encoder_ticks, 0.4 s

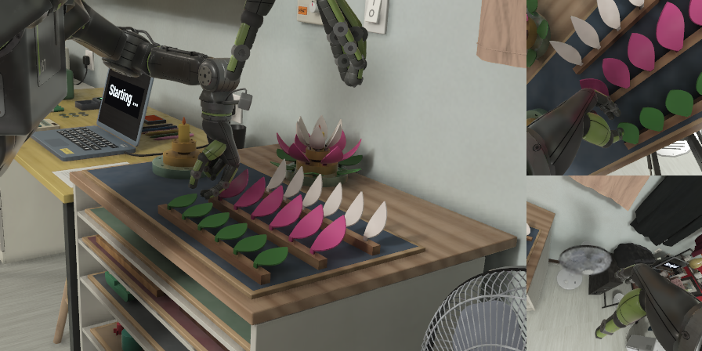R joints 80 79 -43 114 -98 93 -149, 422 -380 386, 0 -1 -100, 100 0 0, 96, tips 15 -12 123, 21 106 124, 4 106 125, -13 107 122, -28 104 102. L joints 40 59 -57 117 67 -91 80, 330 232 59, -56 -31 -77, -67 -38 64, 22, tips 15 -28 124, 24 -64 125, 6 -66 125, -10 -40 66, -21 -39 60. Torso joints 455. Base. Camera 334 -1085 493, 9 95 -29, 100 -8 4
2955,2947,1554,3345,935,3108,354,96,15,-12,123,21,106,124,4,106,125,-13,107,122,-28,104,102,2506,2720,1396,3383,2805,1016,2961,22,15,-28,124,24,-64,125,6,-66,125,-10,-40,66,-21,-39,60,455,0,0,2048

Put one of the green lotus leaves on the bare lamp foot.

2955,2946,1554,3344,935,3108,353,96,15,-12,123,21,106,124,4,106,125,-13,107,122,-28,104,102,2477,2717,1381,3406,2772,1035,2989,20,15,-29,125,23,-65,126,6,-64,125,-10,-41,66,-21,-39,59,455,0,0,2048
